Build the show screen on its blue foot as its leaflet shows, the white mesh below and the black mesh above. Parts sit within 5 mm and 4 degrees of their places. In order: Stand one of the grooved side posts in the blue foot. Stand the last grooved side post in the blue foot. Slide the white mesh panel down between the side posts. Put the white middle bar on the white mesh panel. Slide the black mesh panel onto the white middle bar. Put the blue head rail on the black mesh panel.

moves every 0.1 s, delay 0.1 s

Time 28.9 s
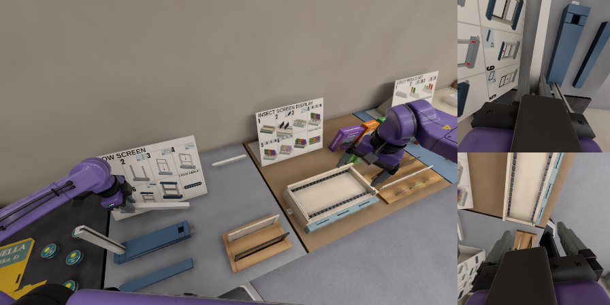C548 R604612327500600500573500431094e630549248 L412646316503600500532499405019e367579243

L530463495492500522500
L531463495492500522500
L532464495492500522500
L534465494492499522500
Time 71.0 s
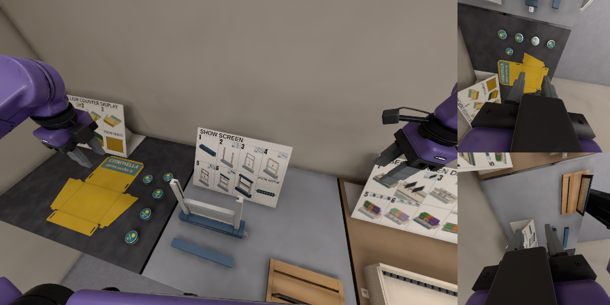C548 R600586311490600503473500404046e634560237 L408587323492600502472500404036e369561256

hold
hold
hold
hold
B497500497
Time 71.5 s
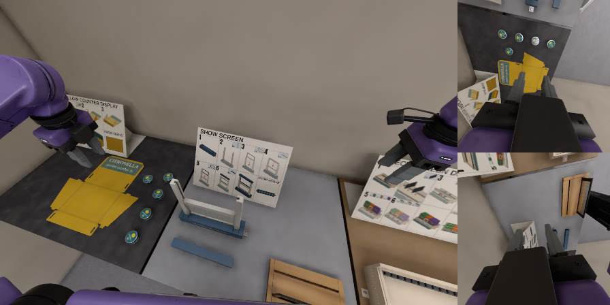C548 R602586311492600502473500404046e634562237 L408587323492600502472500404036e370561256

B487500487
B474501472
R501498494 L501498496 B461502457
B450502446
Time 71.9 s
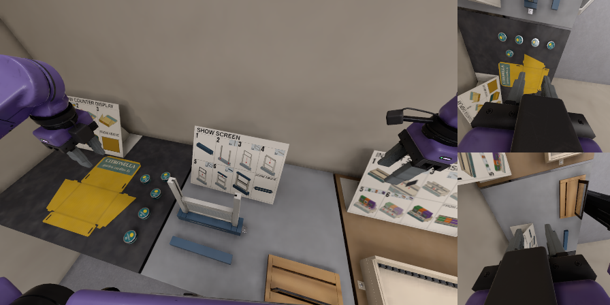C549 R602587311492600501473499404046e635561234 L408587323492600502472499404036e370561254

R503498493 L502497495 B442503440
B438504434
R499499499500501500500 L499500500 B438504433
B441504439
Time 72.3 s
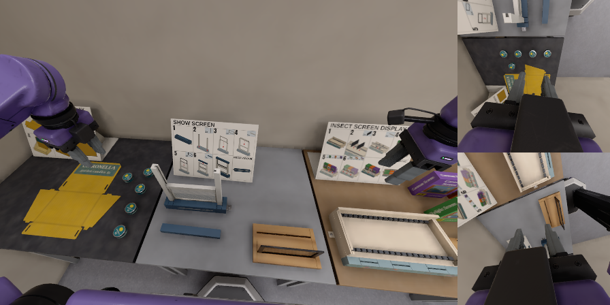C548 R603587311491600502473500404046e634562230 L408586324492600502472500404036e370561257

B447503445
B455502455
R499501503 B467501467
R498501504 L498502503 B480501480
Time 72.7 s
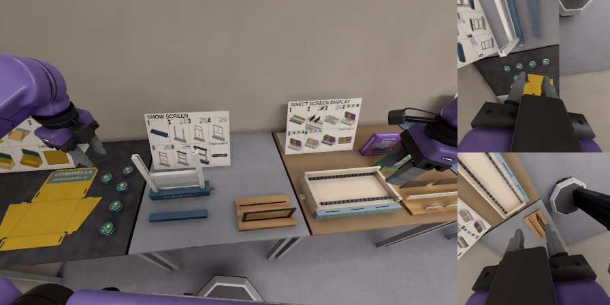C548 R603586311491600503472500404046e634562235 L408586324492600503472500404036e370561258

hold
R498502507499499500500 L498503504
hold
L499500500
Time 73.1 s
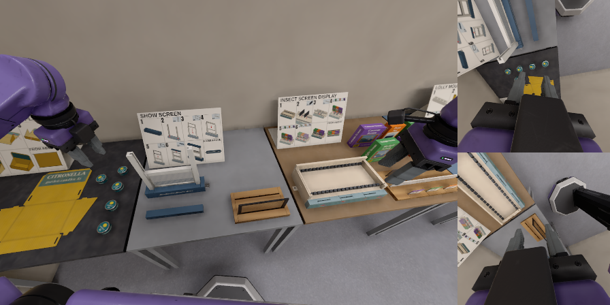C548 R602587311491600502472500404046e635562236 L408587323492600502472500404036e370561256

hold
hold
hold
hold
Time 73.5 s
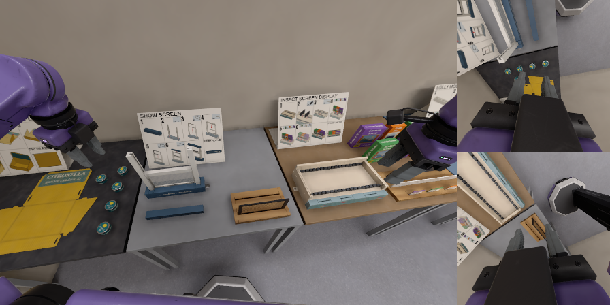C548 R602587311491600502473500404046e634562237 L408586323492600502472500404036e369561257

L506500502
L515499502500499500500
L533499502499498500500
L550501504498497499500
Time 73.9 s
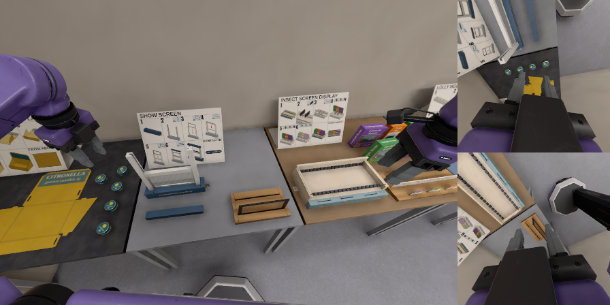C548 R602587311491600502473499404046e635561236 L410586323492600502472500404036e370560257

L562508503498496499500
L566516502498496498500
L567524498498495498500
L566529495498495498500e521488535
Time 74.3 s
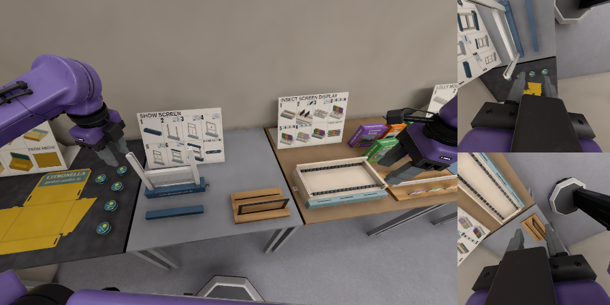C548 R602587311491600502473500404046e634561237 L427588325493600500476498403036e374553266

L565532493498495498500
L566534493498496498500
L566534494498496498500
L567534494498495498500e536495541
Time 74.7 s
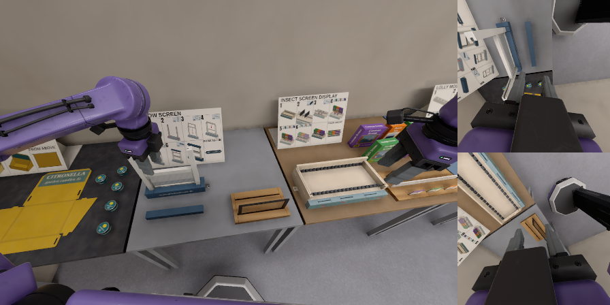C548 R602587311491600502473500404046e635561237 L451599323494600497482496402036e385547281

L566534494499495498500
L566534494499495497500
L566533496499495497500
L566533498500495498500e552506537
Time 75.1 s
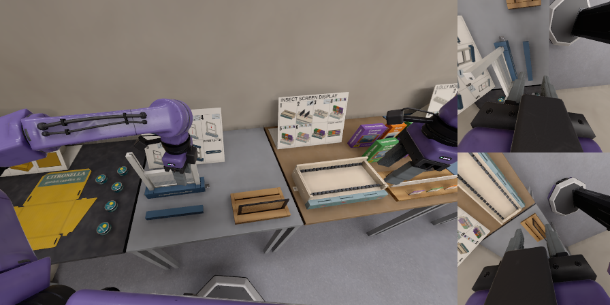C548 R602587311491600502473500404046e634561237 L469609321495600495486494401036e395546291

L567533501500494498500e555509534
L567532503501494498500e557513531
L567532505502493498500e560512526
L567532506503493498500e561515522
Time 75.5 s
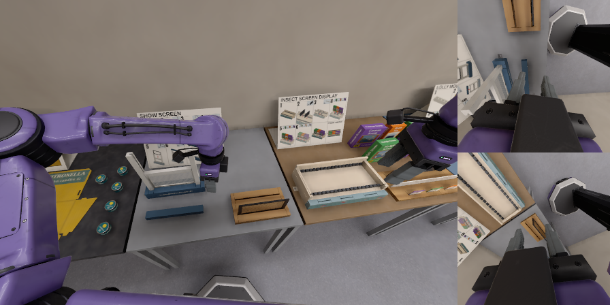C548 R602587311491600502473500404046e634561237 L490619321496600494493493400036e413548302

L567532507503493498500e562516517
L567531507503493498500e564520513
L567531507503493498500e564522508
L566532507503493498500e565524503
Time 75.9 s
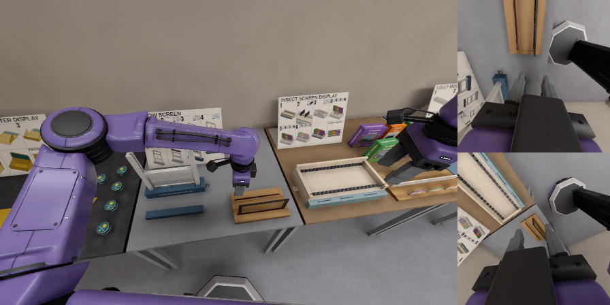C548 R602587311491600502473500404046e634561237 L512630323498600496500496400036e434553309

L560533507502493498500e560527499
L552535506502493498500e553529496
L537538504503493499500e540528495
L522540502503494499500
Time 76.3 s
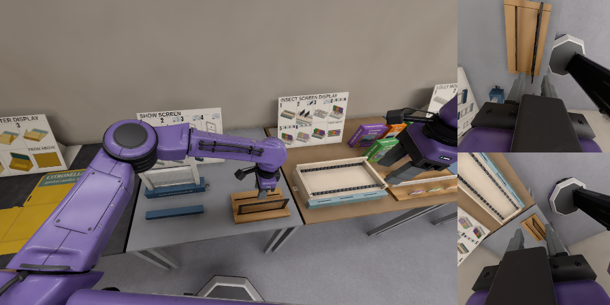C548 R602587311491600502473500404046e634561237 L533642326499600497509498400036e457564309

L510535502
L503527501501497499500
L500517501501498499500
hold
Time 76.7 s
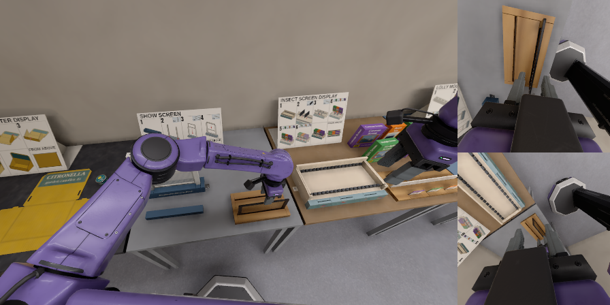C548 R602587311491600502473500404046e634562237 L537652326499600499513499401036e461569308

hold
hold
hold
L500505500
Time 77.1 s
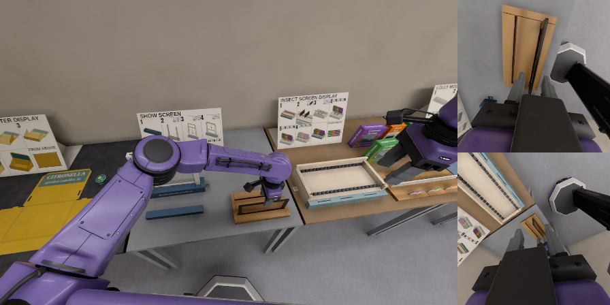C548 R602587311491600502473500404046e634562237 L537654326500600500514500401036e461569308

L500510499
L500518498
L501522497
L501523498
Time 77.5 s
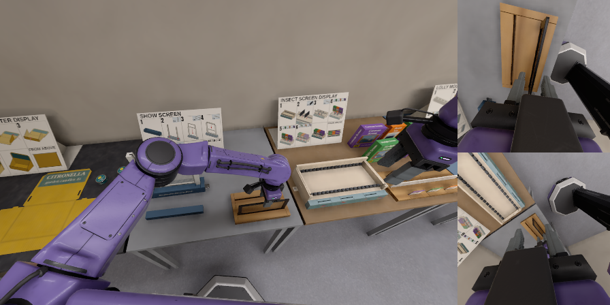C548 R602587311491600502473500404046e634562237 L537658326500600500514500401036e462571308

L500520499e503516499
L499515500e501511499
L500510500e499508499
L500505500
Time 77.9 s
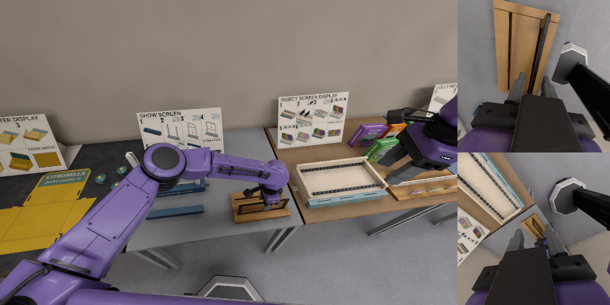C548 R602586311491600502473499404046e634562237 L538664325500600500514500401036e463575307

hold
hold
hold
L500500500500500500464
hold
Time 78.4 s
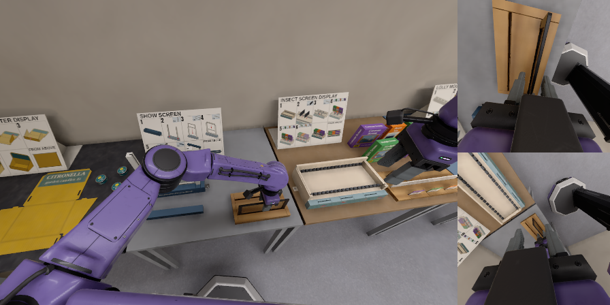C548 R602587311491600502473500404046e634562237 L538665325500600500514500401036e463576307

hold
hold
hold
L500497500
L500493500
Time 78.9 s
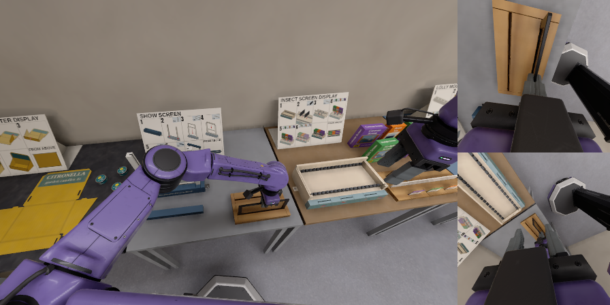C548 R602587311491600502473500404046e634562237 L538665325500600500514500401004e463576307

L500485500
L499478500
L499473500
L499472500
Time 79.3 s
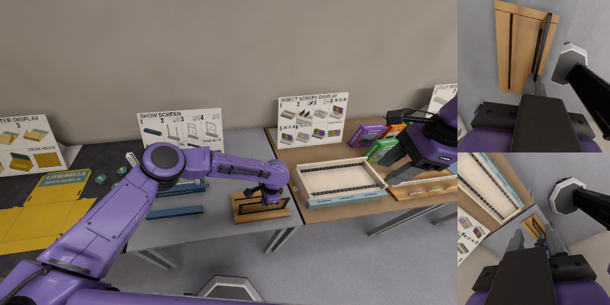C548 R602587311491600502473499404046e634562237 L538660325500600500514500401004e462572308

L500479500
L500488499
hold
hold
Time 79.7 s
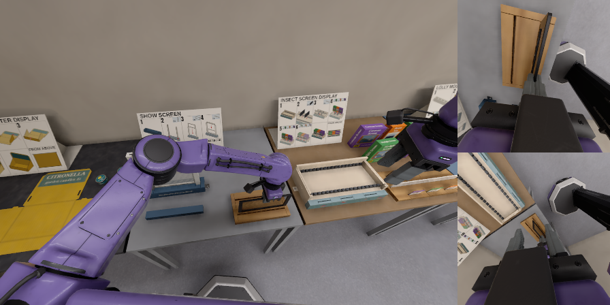C548 R602587311491600502473500404046e634562237 L538654325500600500514500401004e461568308

hold
L496496500e495502502
L490490501e488495503
L477477504e474485506
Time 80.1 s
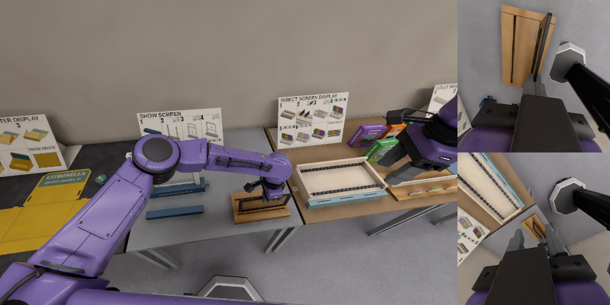C548 R602587311491600502473499404046e634561237 L537653325500600500514500401004e461568308

L465465507e462473506
L454458510e452469505
L447457513e447470502
L444458516e445475499
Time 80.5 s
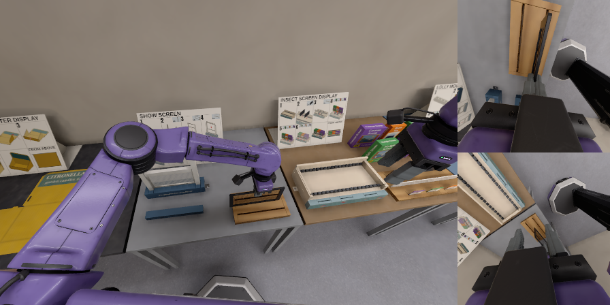C548 R602587311491600502473499404046e634561237 L526643328500600500514500401004e450562310

L443459517
L443459518
L443459518
L442459518e449483485
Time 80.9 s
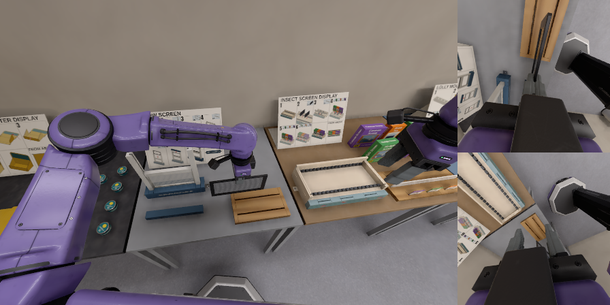C548 R602587311491600502473499404046e634562236 L508629333500600500514500401004e433553309

L442460517e451486483
L441460517e453489481
L441461516
L440461516
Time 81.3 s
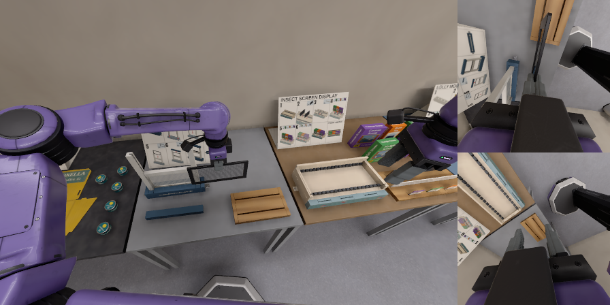C548 R602586311491600502473499404046e634561237 L489616339500600500514500401004e416548304

L440461514
L440462514e463494476
L439462513
L439462513
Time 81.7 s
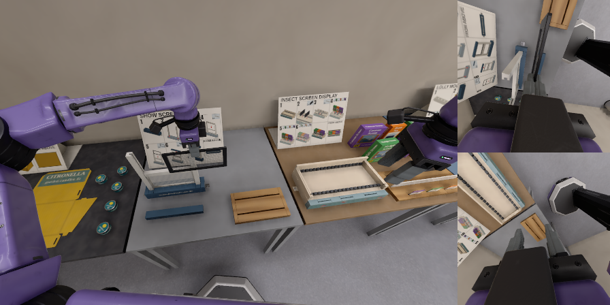C548 R602586311491600502473500404046e634562237 L470604344500600500514500401004e403545296

L439463514
L442467514
L446473515e483502485
L452483517
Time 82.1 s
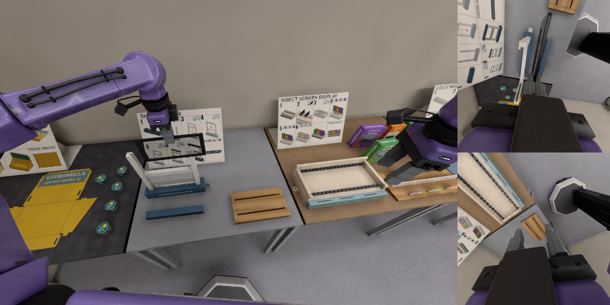C548 R602587311491600502473500404046e635562237 L451593348500600500514500401004e394543288

L458493519
L467501518
L477504514
L487503508
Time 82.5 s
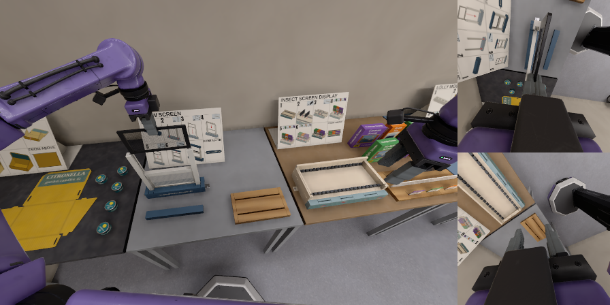C548 R602587311491600502473500404046e635561237 L438590354500600500514500401004e391545286

hold
L498500501
hold
hold
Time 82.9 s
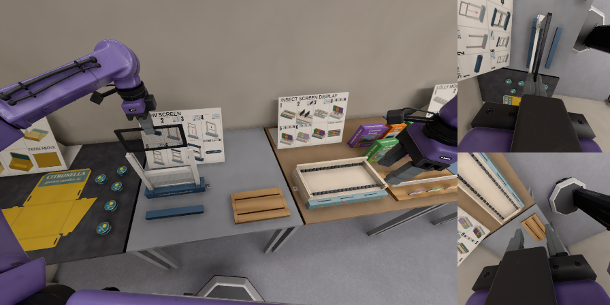C548 R602587311491600502473500404046e634561237 L436591355500600500514500401004e390546286

hold
L500501500500501500500
L501503500
L501504500
L501504500
L500505500
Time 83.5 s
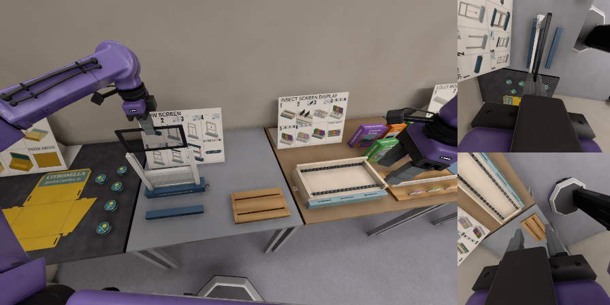C548 R602587311491600502473500404046e634561237 L436591355500600500514500401004e390546286

L500505500
L500506499
L500506499
L500506500
